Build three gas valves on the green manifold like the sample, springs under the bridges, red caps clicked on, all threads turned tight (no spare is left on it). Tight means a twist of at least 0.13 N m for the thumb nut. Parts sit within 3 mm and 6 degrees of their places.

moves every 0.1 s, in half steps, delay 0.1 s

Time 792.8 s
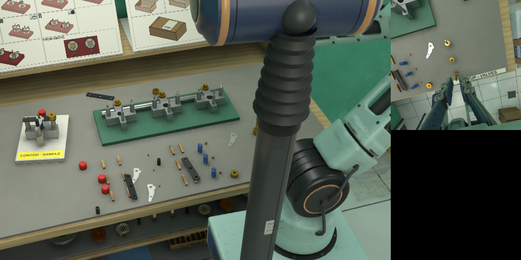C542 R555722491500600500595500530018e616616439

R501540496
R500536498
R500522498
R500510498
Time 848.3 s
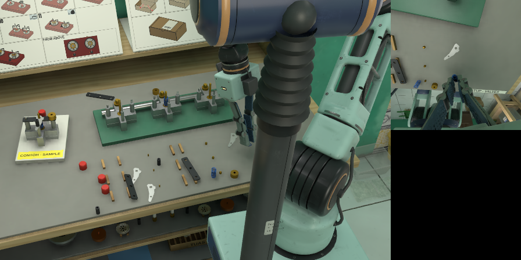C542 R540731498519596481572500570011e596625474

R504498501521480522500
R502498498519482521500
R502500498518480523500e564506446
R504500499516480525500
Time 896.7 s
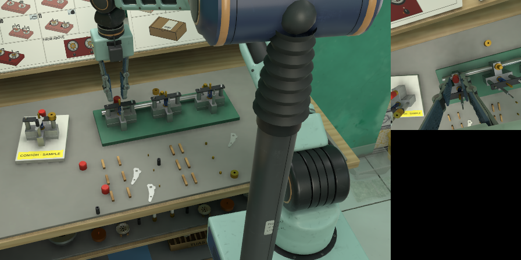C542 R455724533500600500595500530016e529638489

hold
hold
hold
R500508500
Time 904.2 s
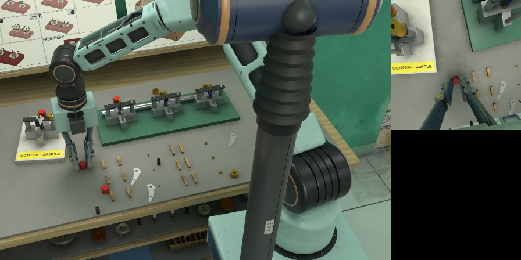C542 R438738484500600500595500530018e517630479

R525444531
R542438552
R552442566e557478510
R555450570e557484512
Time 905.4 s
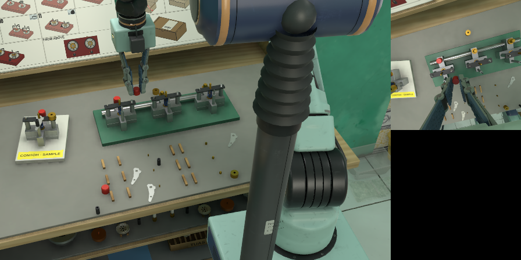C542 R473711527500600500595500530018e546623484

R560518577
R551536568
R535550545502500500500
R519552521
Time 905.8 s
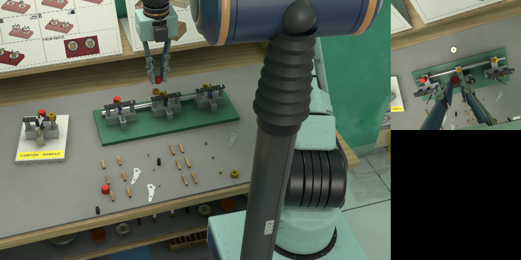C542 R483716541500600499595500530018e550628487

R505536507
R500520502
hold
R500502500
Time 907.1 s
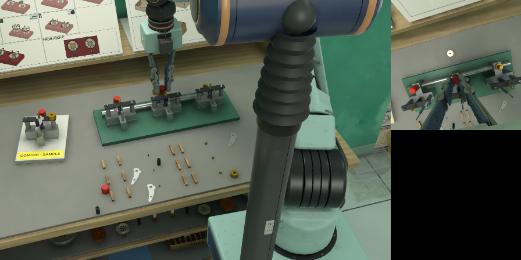C542 R484726543500600500595500530018e550631490

R500512498
R500508498
hold
hold
R500502500500500500510
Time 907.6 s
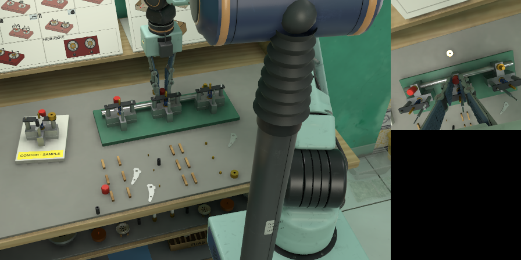C542 R484727542500600500595500530018e550632490

R500502500500500500509
hold
hold
R500492500
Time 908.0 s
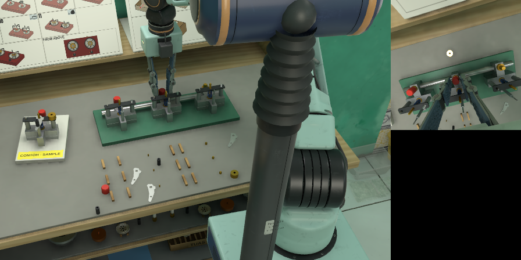C542 R484727542500600500595500530027e550632490

R500480502e504500501
R500478502500500500473
R500490500
hold
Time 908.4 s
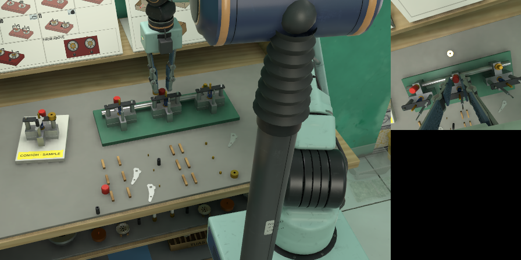C542 R484724543500600500595500530016e551631490

hold
hold
hold
R500506500
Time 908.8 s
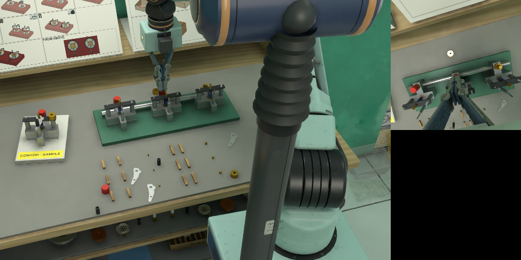C542 R484724543500600500595500530000e551631490

R500520500
R500530500
R500540500
R500548500
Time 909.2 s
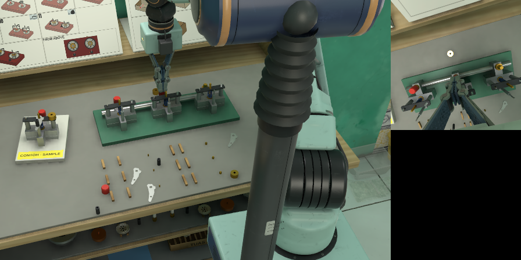C542 R484725543499600501595500530000e551632491

hold
R500538500
R500522500
R500508500
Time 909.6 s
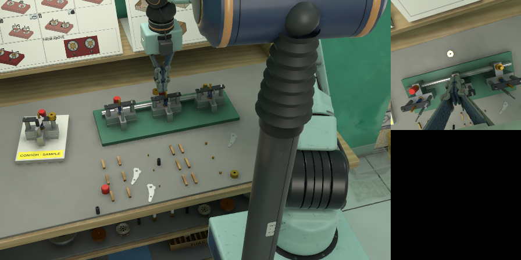C542 R484725543500600501595500530000e551632490

R500496498
R500490498500500500521
R500490500500500500500
hold
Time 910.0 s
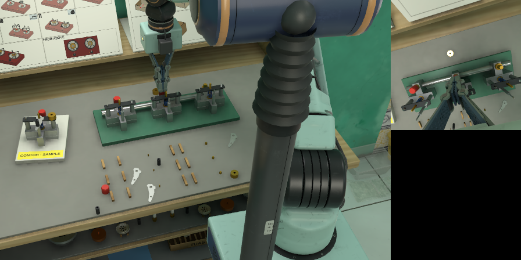C542 R484724542500600500595500530001e551631490

hold
hold
hold
R500506500
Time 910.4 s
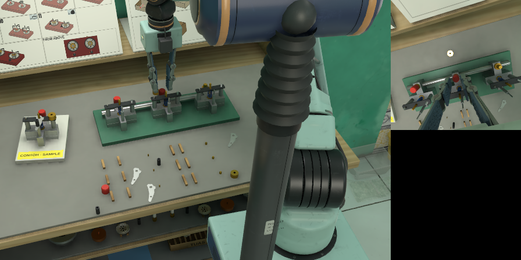C542 R484724543500600500595500530027e551631490

R500518500
R500522500500500500485
hold
hold
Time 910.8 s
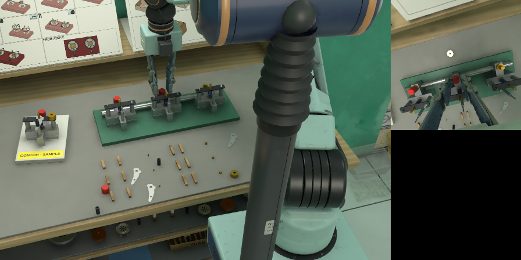C542 R484727543500600500595500530023e550632490

hold
hold
R500500500500500500493
R500498500500500500504
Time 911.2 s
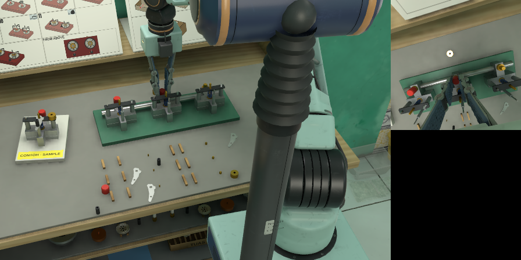C542 R484727543500600500595500530018e550632490

R500496500
R500494500
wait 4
R500494500500500500510
R500494500500500500509
hold
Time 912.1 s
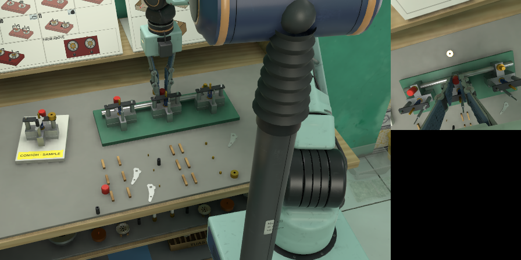C542 R484727543500600500595500530021e550632490

hold
R500490498500500500503
R499466496e507490495
R492446478
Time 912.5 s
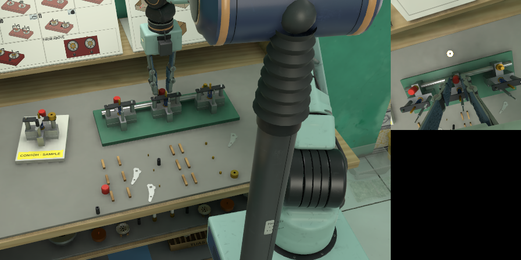C542 R484725543500600500595500530028e550631490

R480438448
R471448420
R464466405
R462490402e493466468
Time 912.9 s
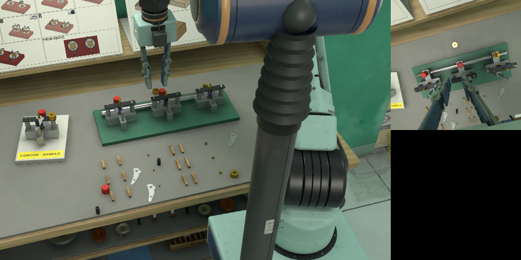C542 R480713532500600501595500530030e551623484

R460504400e488474474
R461512396e482476475
R459516396e478480476
R462522400e475484480
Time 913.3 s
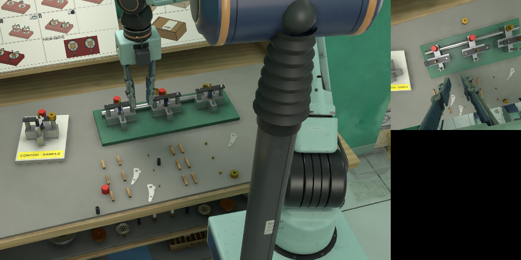C542 R472713510500600501595500530030e548615477

R462526400e469488482
R462530402e464494486
R462536404
R464542405
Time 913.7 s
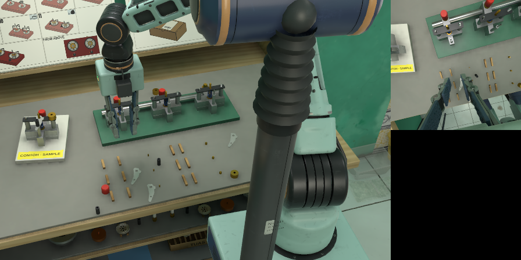C542 R462720485500600501595500530030e539612472

R465546409
R470548424
R479548444e461518503
R487536467
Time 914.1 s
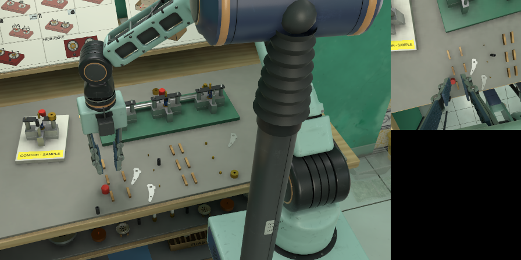C542 R455730467500600501595500530030e528615470

R496520489
R498508498
hold
hold
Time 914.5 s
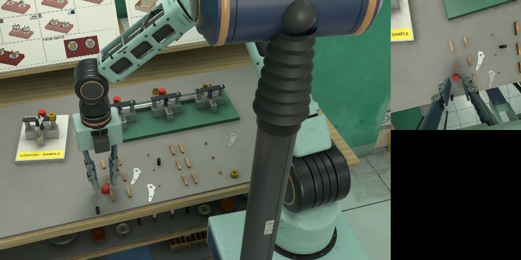C542 R454734464500600500595500530030e526616471

hold
R500508502
R500516502
R500518500
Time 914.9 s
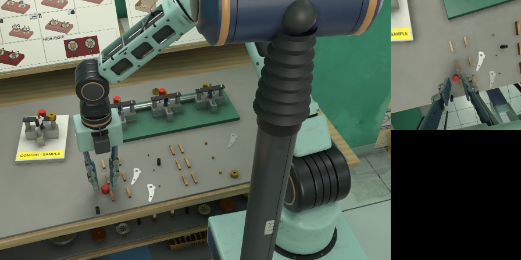C542 R454736464500600500595500530030e526617471

R500516500
R500510500
hold
hold
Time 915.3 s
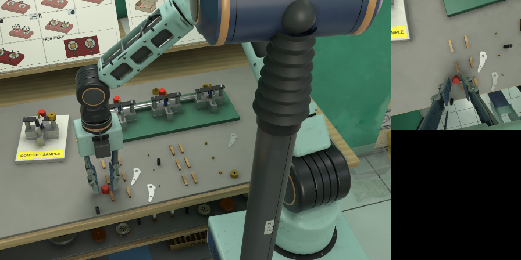C542 R454738464500600500595500530030e525617472

R500500500500500500482
hold
hold
hold
hold
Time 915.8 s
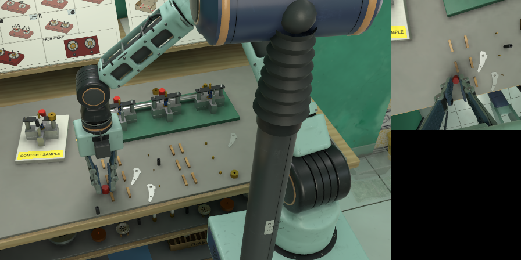C542 R454739464500600500595500530019e525617472

hold
R500496500500500500493
R500476502500500500504
R505454507
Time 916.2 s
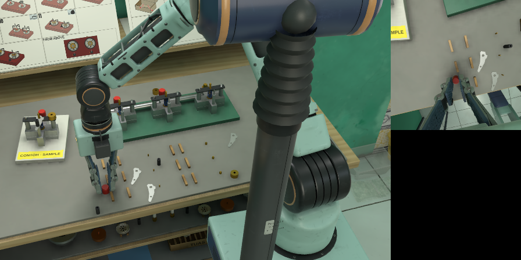C542 R454738464500600500595500530018e526616471

R525448535
R544456564e562484506
R555462580e567490513
R557468583
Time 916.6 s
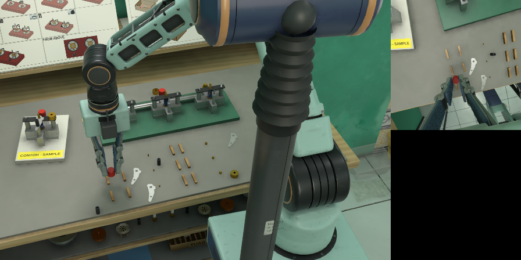C542 R460727474500600500595500530018e538612471

R557472585
R559476585
R559478585
R559478585e547506512
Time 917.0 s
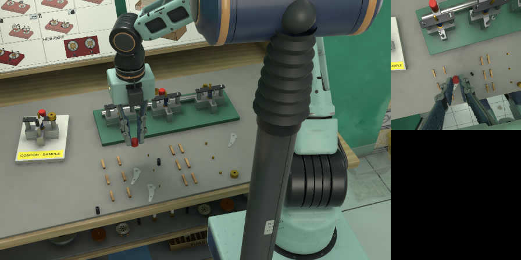C542 R472722490499600500595501530018e547611472

R558480587
R558484587
R559486585
R560486587
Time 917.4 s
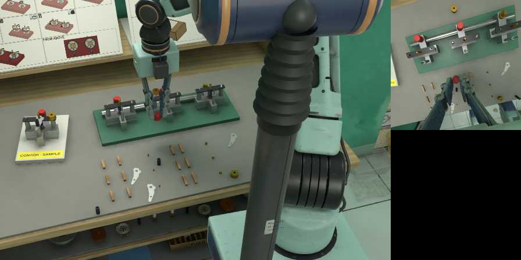C542 R486717511500600500595500530018e559613475

R558488587e533522520
R558492587
R560494587
R559498585
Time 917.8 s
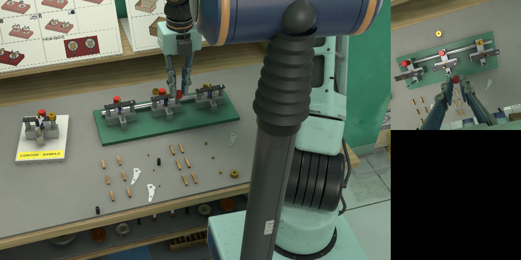C542 R500714531500600499595500530018e566618480

R557506585
R555516582e515540531
R542528562
R526536539
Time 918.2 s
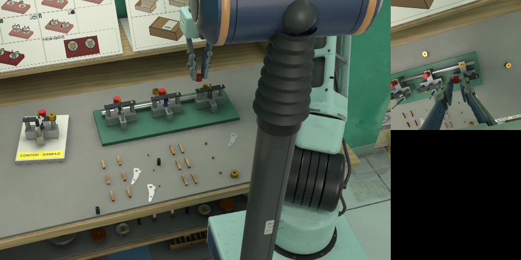C542 R512716548500600499595500530018e569626486

R509528518
R501518504
R500508498
R500504498
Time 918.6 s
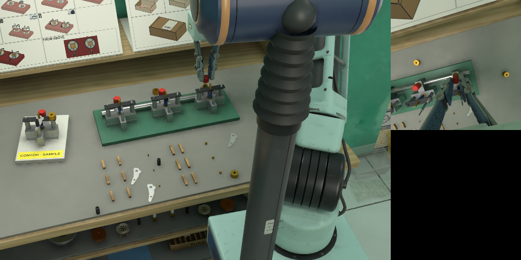C542 R514722552500600500595500530018e569629487

R500502500
hold
hold
hold
R500504500
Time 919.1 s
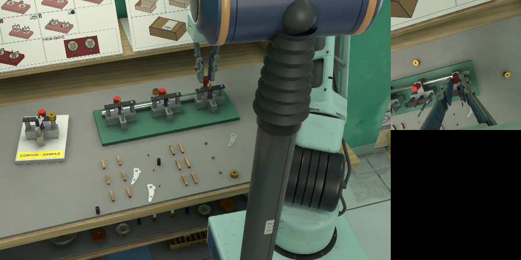C542 R514722552500600500595500530018e569629488

R500508500
R500512500
R500514500
R500514500
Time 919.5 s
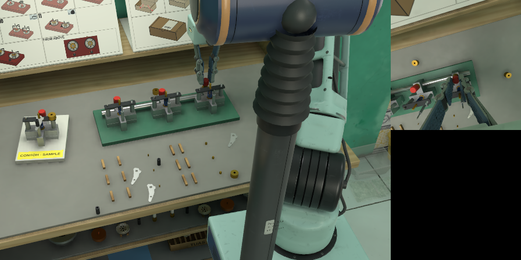C542 R514725552500600500595500530018e569630488

R500512500
R498508500
hold
hold
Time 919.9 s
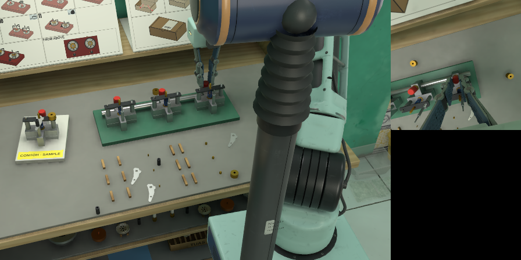C542 R514726552500600500595500530018e569630488

R500502500
R500502500500500500510
R500502500500500500509
hold
hold
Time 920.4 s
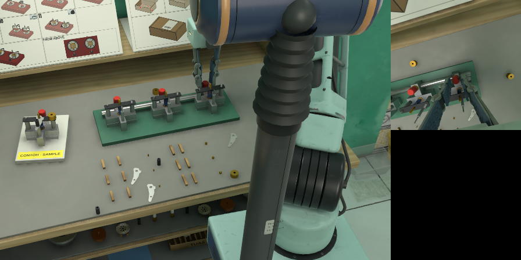C542 R514726552500600500595500530027e569630489

R500498500
R500490500
R500482500500500500473
R500486502
hold
